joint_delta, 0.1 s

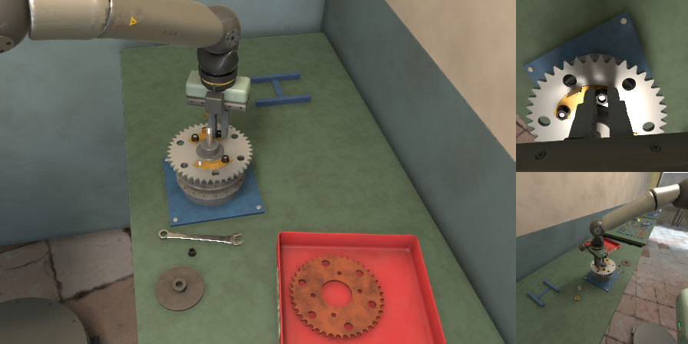R joints 27 46 50 91 -39 61 -36, 601 55 122, 0 0 -100, 93 -36 0, 11. Torso joints 535. Camera 487 -669 777, 18 66 -73, 97 -22 4

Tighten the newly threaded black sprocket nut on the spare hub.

R463471435500556477732489
